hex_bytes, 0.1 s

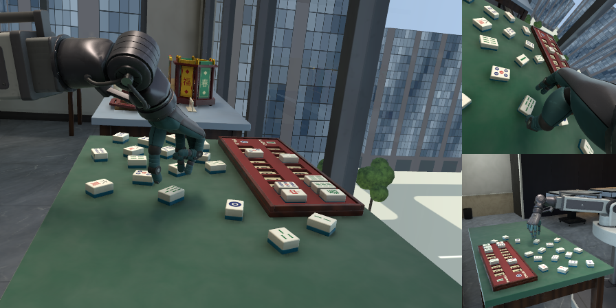R -88 245 692, 0 100 0, 56 0 83, 58, tips 15 11 122, 24 84 123, 6 84 123, -8 31 78, -19 32 70. Base. Camera 306, 2 28 96, 100 -9 0

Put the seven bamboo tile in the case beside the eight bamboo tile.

80B80D87D8008008006817FF82D8008008008008007CE800800800800800800800800800800
